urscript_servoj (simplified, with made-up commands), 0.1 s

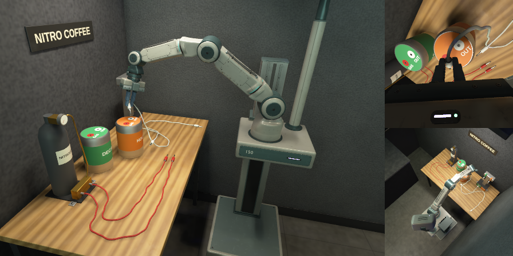R joints 82 47 -12 62 25 65 33, 137 -680 276, 24 -15 -96, -71 65 -28, 14. Torso joints 559. Base. Camera 1192 -129 738, -87 -19 -45, -23 97 4
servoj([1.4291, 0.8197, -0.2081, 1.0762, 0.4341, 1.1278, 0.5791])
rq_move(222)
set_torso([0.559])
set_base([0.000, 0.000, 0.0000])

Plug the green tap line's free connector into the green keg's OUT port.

servoj([1.4402, 0.9512, -0.2209, 0.8407, 0.3874, 1.1083, 0.5072])
rq_move(255)
set_base([0.000, 0.000, 0.0002])
